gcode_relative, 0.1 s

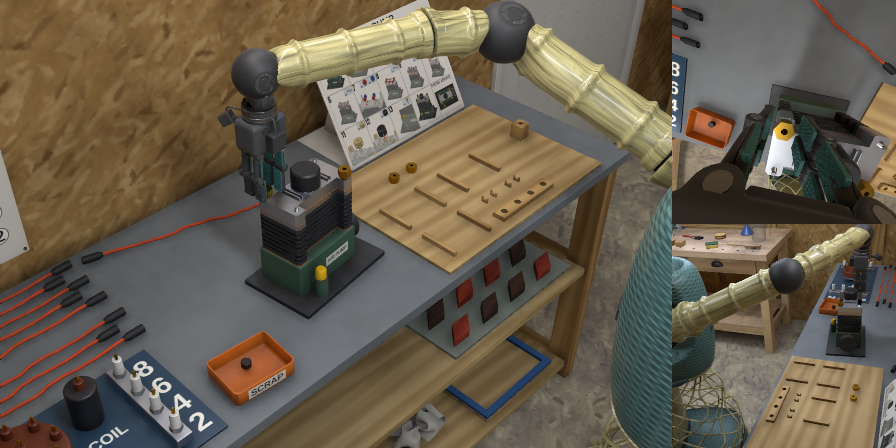R 858 103 241, 0 0 -100, -26 -97 0, 34. Camera 92 1217 1197, 38 -69 -62, -88 -48 -1

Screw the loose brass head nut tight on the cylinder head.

G91 G1 X-0.7 Y-0.4 Z0.2 A0.0 B-0.1 C0.9 S0.0
